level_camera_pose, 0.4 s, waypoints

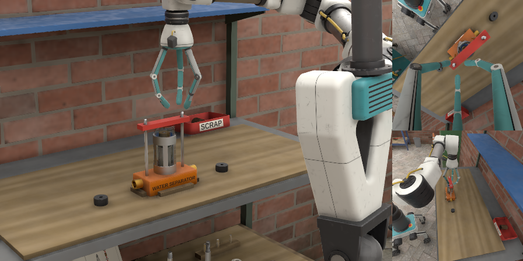R -50 410 1624, -1 100 0, -80 -1 60, 41, tips 0 -28 199, 23 14 199, -23 14 199. Base. Camera 637, 0 29 96, 100 1 0
R488602656499600500420499560041t500500500i500500500m500500500 B500500500

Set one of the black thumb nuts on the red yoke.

R508608671500600500403500476045t500499501i502501501m498501501
